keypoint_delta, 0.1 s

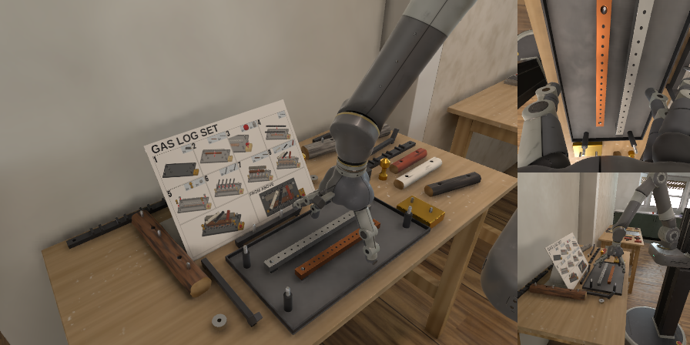R 161 573 627, -3 100 4, -58 -6 81, 152, tips 0 -90 176, 30 125 157, 0 87 178, -30 124 157. Base. Camera 644, -3 54 84, 100 6 0

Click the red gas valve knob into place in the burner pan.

R509497528481500509518502489t500510500i500501500m500488500r500500500 B500500500
